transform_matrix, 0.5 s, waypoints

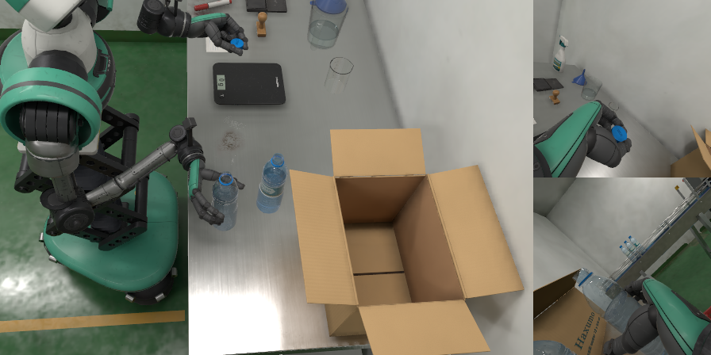R 401 -320 121, 85 -53 -6, -53 -85 7, 86, tips 15 -3 124, 21 97 126, 4 97 125, -13 97 122, -28 98 105. L 440 -2 304, 72 -56 -41, -61 -79 0, 2, tips 17 -35 122, 17 -57 123, 6 -47 62, -10 -43 55, -22 -42 51. Camera 341 -859 1126, 13 51 -85, 99 -9 10
right matrix: 0.089 -0.526 0.846 0.401 0.023 -0.848 -0.530 -0.320 0.996 0.067 -0.063 0.121; gripper: 0.086; thumb: 0.015 -0.003 0.124; index: 0.021 0.097 0.126; middle: 0.004 0.097 0.125; ring: -0.013 0.097 0.122; little: -0.028 0.098 0.105
left matrix: 0.330 -0.609 0.721 0.440 -0.249 -0.793 -0.556 -0.002 0.910 0.004 -0.414 0.304; gripper: 0.002; thumb: 0.017 -0.035 0.122; index: 0.017 -0.057 0.123; middle: 0.006 -0.047 0.062; ring: -0.010 -0.043 0.055; little: -0.022 -0.042 0.051

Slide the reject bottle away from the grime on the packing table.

right matrix: 0.086 -0.540 0.837 0.343 0.014 -0.840 -0.543 -0.273 0.996 0.059 -0.065 0.127; gripper: 0.085; index: 0.021 0.097 0.125; ring: -0.012 0.097 0.122; little: -0.028 0.099 0.106
left matrix: 0.331 -0.609 0.721 0.440 -0.249 -0.793 -0.556 -0.002 0.910 0.004 -0.414 0.304; gripper: 0.000; thumb: 0.020 -0.072 0.102; index: 0.023 -0.026 0.105; middle: 0.006 -0.046 0.063; ring: -0.011 -0.042 0.056
